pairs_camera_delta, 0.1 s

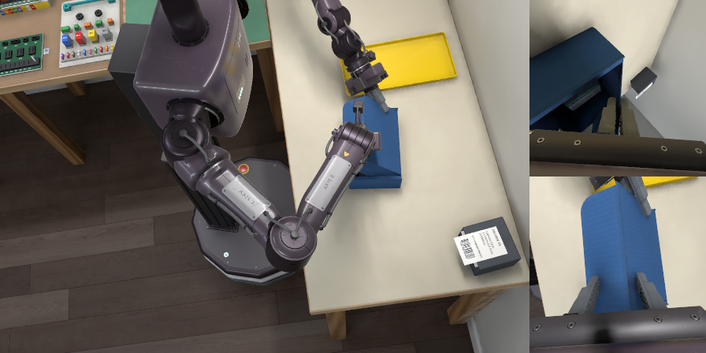R 258 -91 1518, 23 -4 97, 97 -4 -24, 52. L 335 -192 1610, 51 85 13, 62 -26 -74, 5. Base. Camera 1561, -14 -38 -91

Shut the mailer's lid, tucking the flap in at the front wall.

R: position x=+1 y=+0 z=+1 rotation rx=+0.0 ry=+0.1 rz=+0.0 grip=-1 | L: position x=+1 y=+0 z=+0 rotation rx=+0.0 ry=-0.1 rz=+0.0 grip=+13 | base forward=+0 left=+0 turn_left=+0.0
